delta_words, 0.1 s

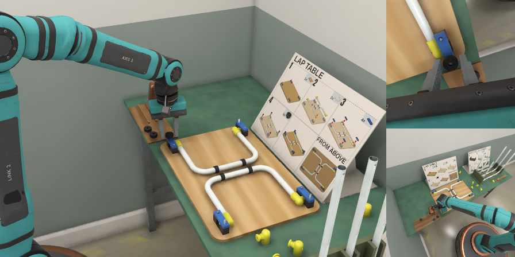R -87 787 1207, 1 100 0, -97 1 -23, 33. Camera 1546, -1 54 84, 100 1 0

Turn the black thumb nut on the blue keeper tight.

R right 0 ccw 39
